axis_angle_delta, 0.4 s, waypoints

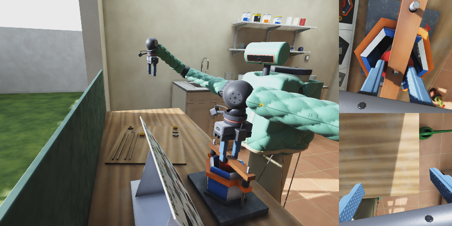R 568 -558 1174, 0 0 -100, 0 -100 0, 110. L 593 370 1016, 0 0 -100, -100 6 0, 37. Camera 991 786 1344, -37 -87 -32, -92 38 3

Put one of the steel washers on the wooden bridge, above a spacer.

right position: 0.0 0.0 0.0; rotation: -0.51 -0.86 0.02 0.1
left position: 0.0 -0.5 3.7; rotation: -0.12 0.15 0.98 0.5
